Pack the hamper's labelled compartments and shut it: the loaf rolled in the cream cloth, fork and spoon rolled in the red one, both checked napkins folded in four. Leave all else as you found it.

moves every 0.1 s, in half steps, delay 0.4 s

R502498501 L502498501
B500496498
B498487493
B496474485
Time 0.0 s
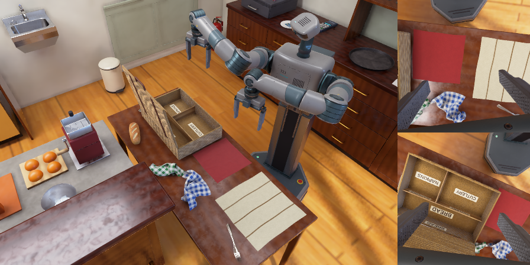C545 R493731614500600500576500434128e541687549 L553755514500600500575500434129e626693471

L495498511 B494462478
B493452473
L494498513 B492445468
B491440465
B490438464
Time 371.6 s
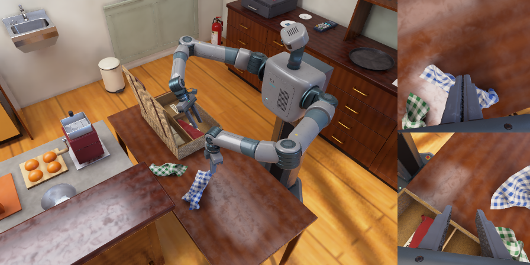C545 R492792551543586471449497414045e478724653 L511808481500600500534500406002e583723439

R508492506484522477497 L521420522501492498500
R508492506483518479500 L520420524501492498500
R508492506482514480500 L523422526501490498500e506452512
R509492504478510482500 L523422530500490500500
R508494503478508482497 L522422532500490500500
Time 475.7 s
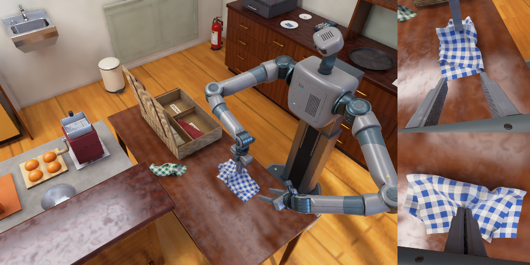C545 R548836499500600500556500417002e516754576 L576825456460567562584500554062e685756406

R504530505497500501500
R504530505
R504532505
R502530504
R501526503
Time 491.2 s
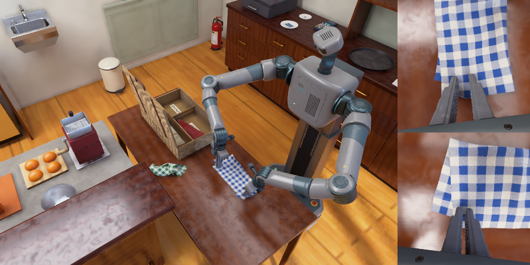C545 R521850520500600499542499409006e511760602 L558850473481595525580500560020e638753416

R504498508502504501500 L499498504500502500500
R506498512500504500500 L497498508500504500500
R507498515500506500500 L496498509500506500500
R509498516500506500500 L496498509498506499500
R509498516500506500500 L498498511500506500500e483496507
R509498516500506500500 L498498511500506500500
R507498517500506500500 L496498509500506500500
R507498517500506500500 L496498509499506502500
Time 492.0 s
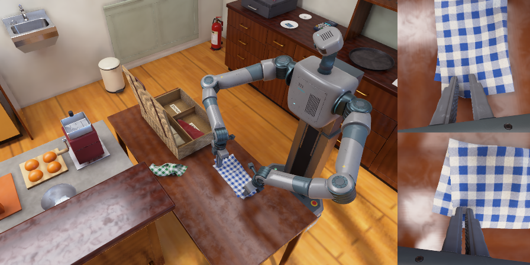C545 R522850522500600500540500408006e511760603 L557850474482595526581500558020e637753416

hold
hold
R502498501500502500500 L502498501500502500500
hold
hold
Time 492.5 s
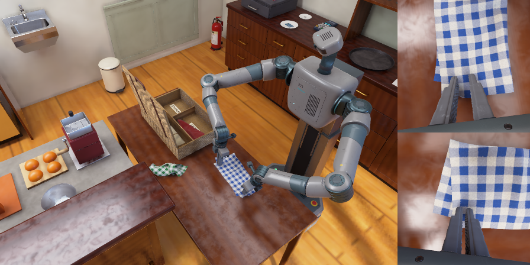C545 R523850525500600500536500407006e511760607 L556850475483595526584500555020e634752417

hold
hold
hold
R503498499
hold
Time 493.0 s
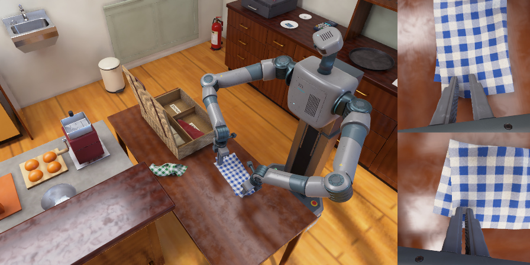C545 R523850526500600500534500406006e511760607 L556850476483595526585500553020e634752417

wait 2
R502492501 L502488501
R502486501500498500504 L503478499500498500503
R502480501e497484498 L504464498
R500478500500496500504 L507454497502498501506
R497482498500494500500 L509450494503500502500
R493484493500492500505 L514450490505500503506
R491488489500492500500 L516450487505500503500
R489490488500492500505 L519452484507500505507
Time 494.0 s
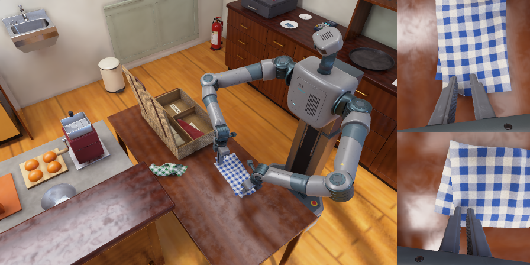C545 R523848526500600500535500406015e511759607 L556846475483595526584500554029e635750417

R489494488500492500500 L520452485507500505500
R490496490500492500500 L521452483507500505512
R491498492500492500500 L520452485509500504500
R492502494499492502505 L522454486511500505516
R493508495499492502500 L521456488514500507500
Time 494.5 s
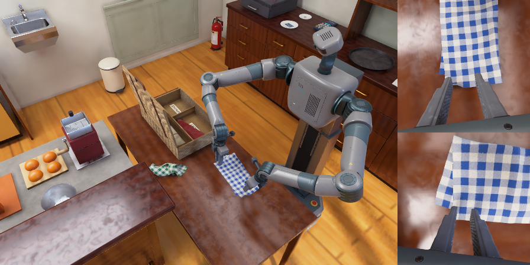C545 R521846524500600500540500408025e510757606 L559836473480594529584500554042e641745413

R495516497500494500500 L520460489513500509500
R497520498500496500500 L513472495510500507500
R498522499
hold
R502508501
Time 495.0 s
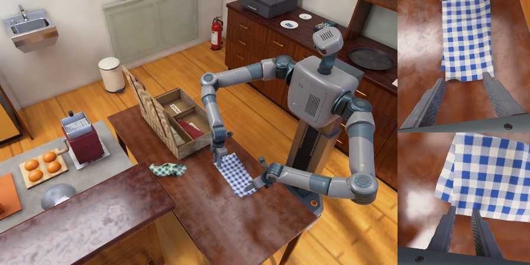C545 R519846522500600500546500411030e510757604 L563826469476590536584500554070e652743409

hold
L502498501
hold
hold
hold
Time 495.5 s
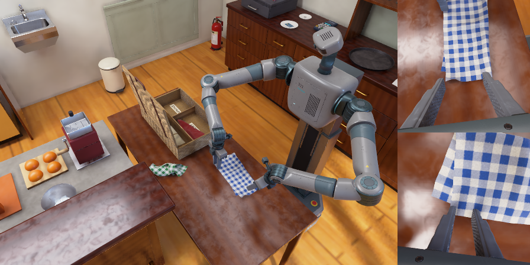C545 R519850521500600500547500412030e511759603 L564823469474588539584500554070e656743408

R502500501
R502502501
R502504501
R502504501
R502506501
R502504501
hold
R502504501500500500496
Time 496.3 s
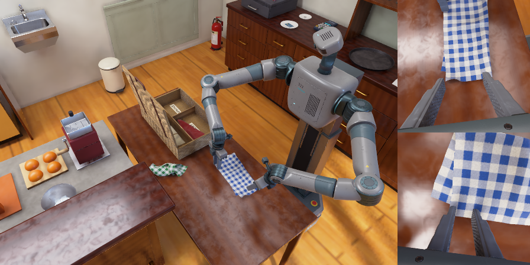C545 R519850521500600500547500412030e511759603 L564823469474588539584500554070e656743408

hold
R501502503502500501497
hold
R501504503500500500497
hold
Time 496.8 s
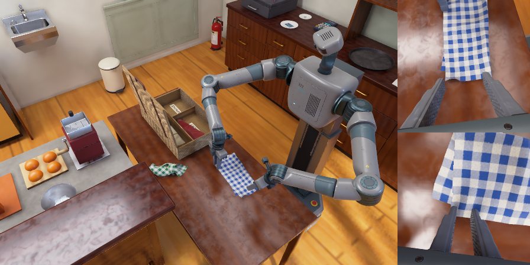C545 R519850521500600500547499412026e511760603 L564823469474588539584500554070e656743408

hold
R501502503
R501502503502500501495
R501504503
hold
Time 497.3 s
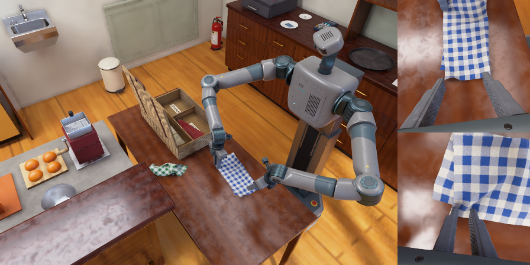C545 R519850521500600500547499412020e511760603 L564823469474588539584500554070e656743408

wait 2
R501502503
R502502504500500500495
R501504503
R501504503499500502497
hold
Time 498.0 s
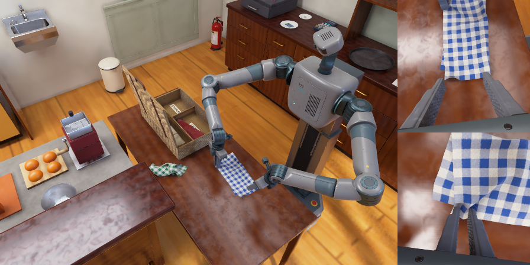C545 R519850521500600500547500412016e511760603 L564823469474588539584500554070e656743408

R502502504500500500497
hold
R502504504
hold
hold
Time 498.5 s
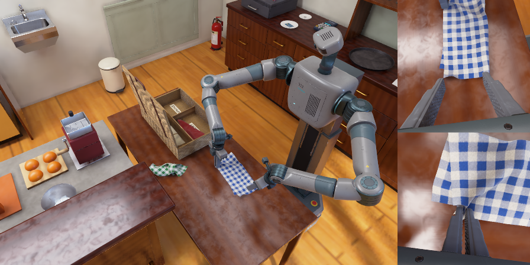C545 R519850521500600500547500412006e511760603 L564823469474588539584500554070e656743408

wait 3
L494510501497502498495
L486522500492502494484e458496512
L474538502484504491500
L467548502479504488489
L463556504474506485500
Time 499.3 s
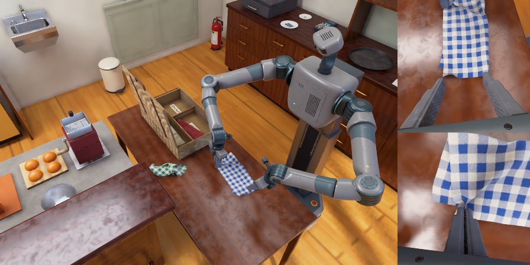C545 R519850521500600500547500412002e511760603 L564823468474588539584500554070e656743408

L463558504473506483491
L464556507470506484500
L467556509468506483496
L472556510466504482500
L479554510466504482500
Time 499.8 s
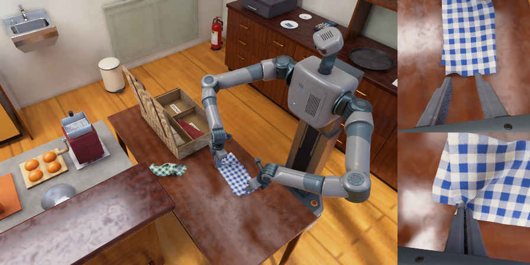C545 R519850521500600500547500412002e511760603 L559832468482594530585500552043e644743412

L487548505473502486500
L495536504481502492500
L500522500
L503510499496500499500
hold
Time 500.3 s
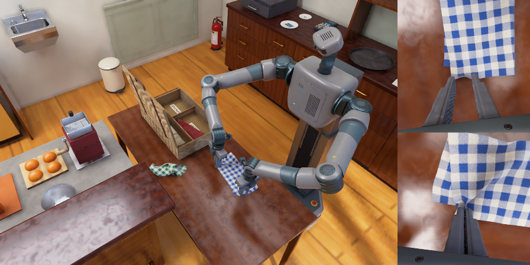C545 R519850521500600500547500412002e511760603 L552844470496600509587499548030e622744424

hold
hold
hold
L502500501
L502504501
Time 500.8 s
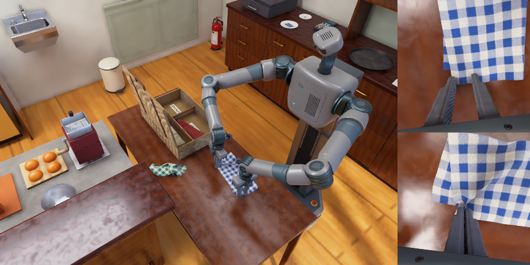C545 R519850521500600500547500412002e511760603 L551849470500600500588500548030e616745428

hold
L502506501
L502504501
L503504499
L503504499
L504504501500500500496
L506504502
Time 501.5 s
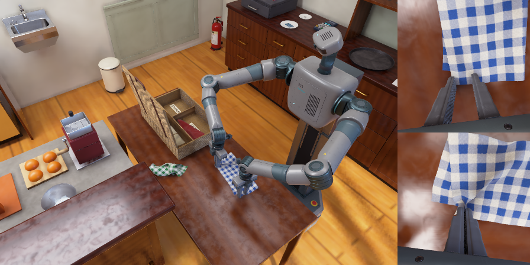C545 R519850521500600500547499412002e511760603 L551850470500600500588500548030e616746429

L506502502498500499495
L508502503
L509502504500500500495
L511504505
L509504504500500500494
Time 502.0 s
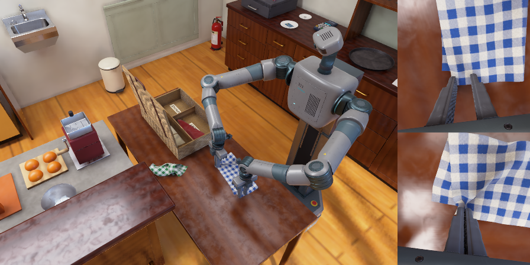C545 R519850521500600499547499412002e511760603 L551851470500600501588500548026e616746429

L509502504
L509502504498500499497
L509504504
L509504504499500502497
L511502502
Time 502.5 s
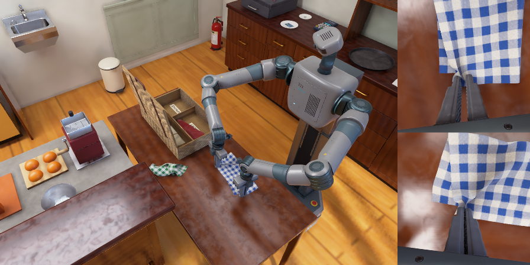C545 R519850521500600500547499412002e511760603 L552851471500600501588500548010e616746428

L511502502500500500500
hold
hold
L503502499500500500504
hold
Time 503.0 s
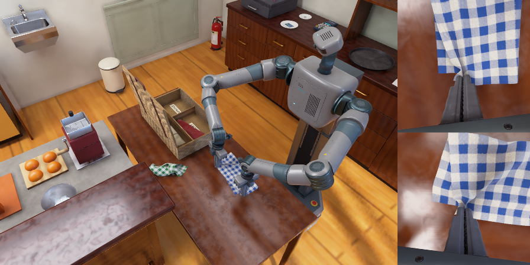C545 R519850521500600500547499412002e511760603 L554851472499600500588501548002e617746428

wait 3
R503496502 L504496501
R507486505 L506490502502500501500
R510474507 L509480504503500502500
R514462507500502500500 L511470505507500505500
R518458510 L514464507507500505500
R521456512 L516464509508500503500
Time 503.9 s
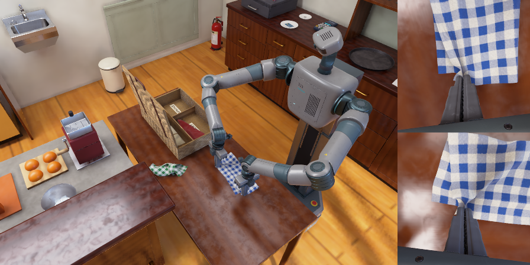C545 R519850521500600500547500412002e511760603 L554851472500600500588500548002e617746428

R521460515502502501500 L516464511508500503500
R521460515 L517464514508502503500
R523462516500502500500 L520464514
R525462517500502500500 L523466516503502502500
R525464520500502500500 L524466519503502502500
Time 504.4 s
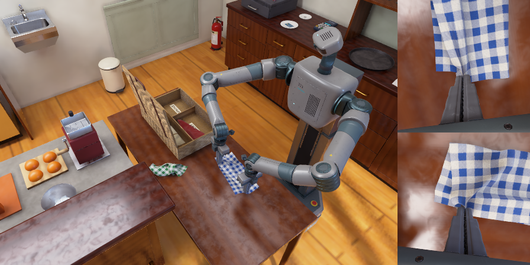C545 R522843523500600499546499411002e510756605 L556844473497600505588500548002e621743424

R527464521500502500500 L525466520505504503500
R527468521500502500500e498482511 L524468519506504502500
R528472522500504500500e498482511 L522472518506504502500
R527480528 L512482518504504501500
R524492531501506498500 L502494518503506502500
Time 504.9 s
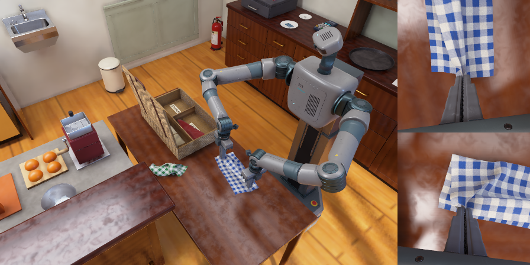C545 R527835527500600500545500411002e510753608 L560837477495600508588501547002e625740421

R514506532501506498500 L490508518502510501500
R505520528501508498500 L480518515500510500500
R497530518 L475528507497508498500
R493536507500504500500 L474532502494504498500e463512525
R487538498 L477532494494502498500
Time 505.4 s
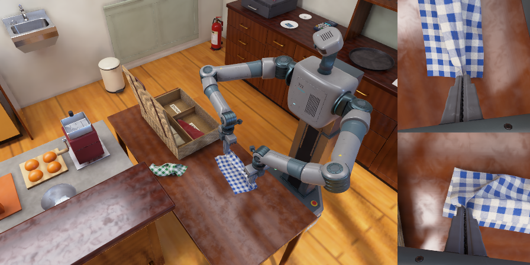C545 R532831532500600499542500409002e509750613 L563833481494599512590500544002e628738420

R481536492499502502500 L480528491493502500500
R479534488 L482526490494502498500
R477530484 L487524491494502498500
R480524484 L488518492
R484516489 L493512493
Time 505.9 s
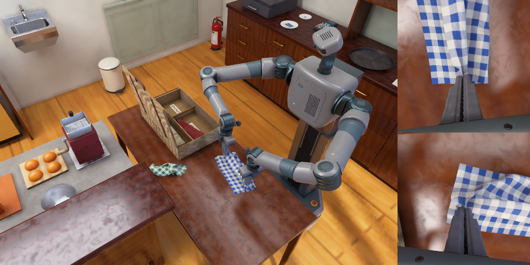C545 R530838534501600500539500408002e510753615 L558839481496599510592500540002e622741424

R492508494
hold
R501498498 L502498501
hold
hold
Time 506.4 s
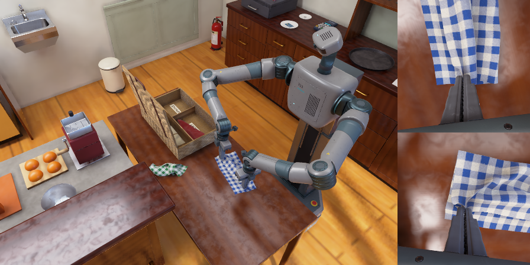C545 R526844532500600500539500408002e510757613 L554844479497600507592500539002e618743427

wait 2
R509490504502502501500 L506492502
R517482507 L512486504
R528470509 L520478506502502501500
R534462511500502500500 L525474510
R540458513501502498500 L529472510502502501500
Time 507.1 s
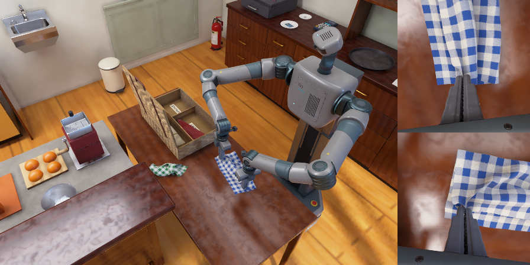C545 R525844531500600499539500408002e510757613 L554844479497600507592500539002e618743427

R541460514 L533472513503502499500
R543462515501502498500e496480502 L534472514504502501500
R545462516 L536472515
R546464517 L537474513
R548466519500502500500 L539474514
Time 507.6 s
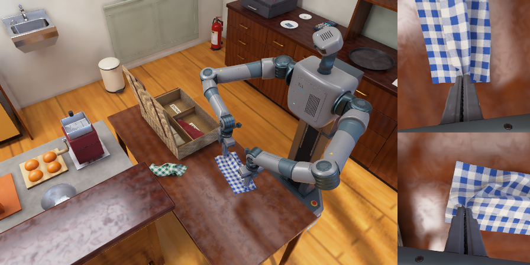C545 R531837533500600500537500407002e510755614 L558840481496600508593500538002e620741425

R548468519 L540476516
R550470520 L542478517
R550472520 L544478518
R552474519 L544480518
R552476519 L545480519e513484492
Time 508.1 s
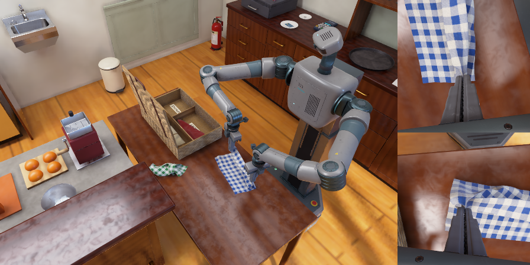C545 R541830537500600500536500407002e509751615 L566834484496599509593500537002e625738422

R551478521 L545482519
R544482518 L540486516
R533486513 L531490512
R520490506 L519494508
R509494504 L509496504
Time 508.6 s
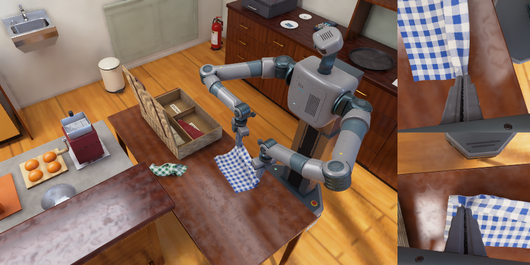C545 R551824541500600500536500407002e509749614 L575830488496599509593500537002e628735420

hold
hold
hold
hold
hold
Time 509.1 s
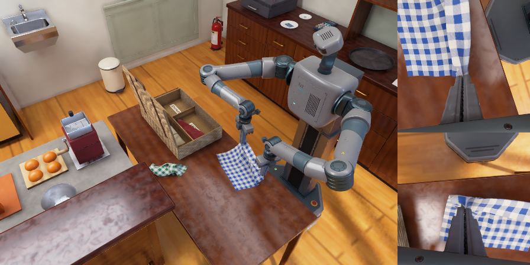C545 R556822543500600500536500407002e509749613 L579828490496599510593500537002e630734419

R495502497 L495502497
R487506494 L487504494
R475512490 L475508490
R467516487 L467510487
R463520487 L465512488
R463522487e501500503 L466514486
R464522485e501502498 L467516487
R466522486 L470516487501500503500
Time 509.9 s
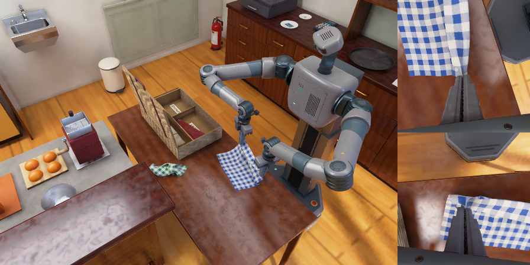C545 R554823542500600500536500407002e509749613 L577829489496599510593500537002e629734419

R466524486 L472518488
R467528487 L474520489
R467530487 L475522490
R467530487 L475522490
R469530488 L477522491e486512510
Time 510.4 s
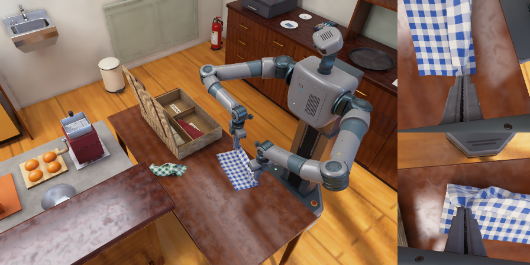C545 R546828539500600500536500407002e509750614 L570833486497599510593500537002e627737420

R470530487 L478522490
R471530490 L476522489497500501500
R469530488 L476524489496500499500
R469530488 L475524490494500498500
R469530488 L475526490494500498500
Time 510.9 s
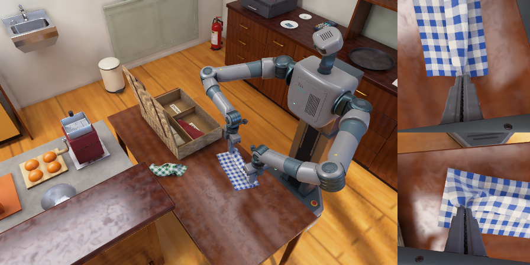C545 R538835536500600500536500407002e510753614 L564838483496599510593500537002e624740422

R469530488 L475524490494502498500
R472530488 L477524491494500498500
R476524489 L481520492494500498500
R484518491 L486516495
R491510496
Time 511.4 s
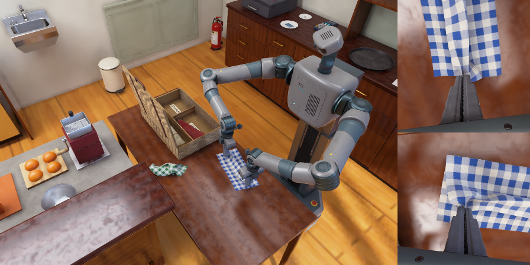C545 R531842533500600500536500407002e510756614 L558843481497600507593500537002e620743425

L498502499497500501500
hold
hold
L503498499
hold
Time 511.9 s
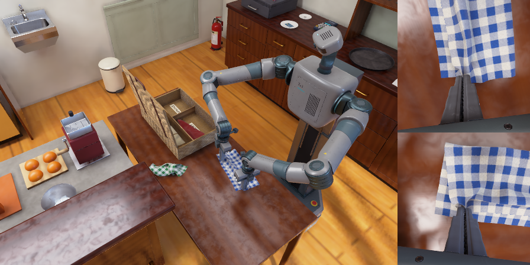C545 R526847531500600500536500407002e511759612 L554847479499600504593500537002e616745428

hold
hold
L503498499
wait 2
R502494504 L502496504
R502492508 L500494507
R499490516 L499494516498500499500
R498492520 L498496520
R499500523 L497500522497500498500
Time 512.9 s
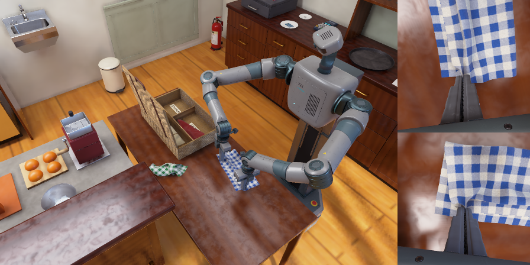C545 R526847531500600500536500407002e511759612 L554847479498600503593500537002e616745429

R501508520 L499506519496500499500
R501512516 L500508514
R502510508 L502508508
R502506504 L503504502498500499500
hold
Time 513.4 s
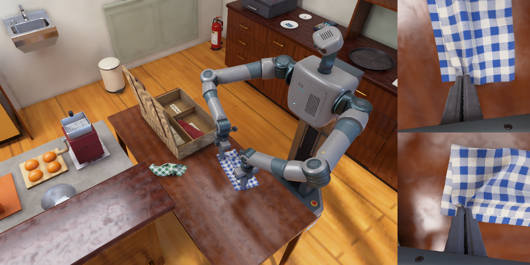C545 R525846534500600500536500407002e511758616 L553847482499600502593500537002e613745431

L503500499
hold
hold
R498502499 L498502499
R496506499 L495508497
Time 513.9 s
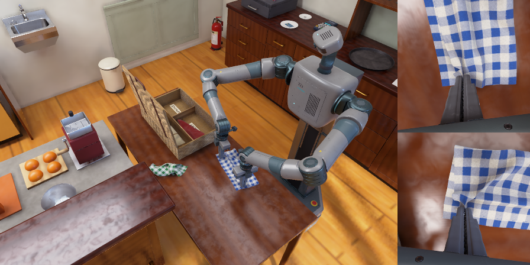C545 R525848536500600500536500407002e511759617 L553849484500600500593500537002e611746433

R494510498 L492510494
R496508499500500500510 L492508494500500500510
R498506503 L492504494
R498502511502500501513 L489500495500500500508
R496500512 L489500495
R496498512500500500507 L491500496499500502507
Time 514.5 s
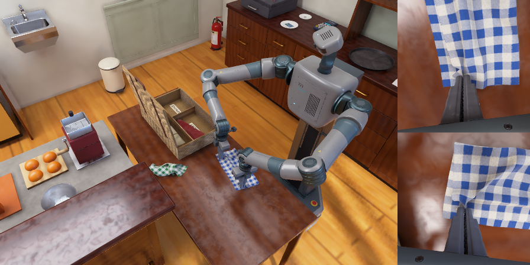C545 R524849536500600500536500407002e511760617 L552850484500600500593500537002e611747433

R496498512 L492500494
R498498511500500500506 L492498494502500501506
R499498509 L493498495
R500498507 L495500497500500500500
hold
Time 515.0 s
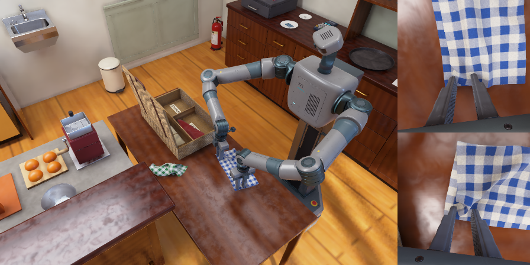C545 R523850538500600501536500407027e511760618 L550851482500600500593500537027e610747434

L498498499
R502492501e496490495 L501492498
R503486499 L501486498e497490501
R503474499 L503476499
R503466499 L503468499
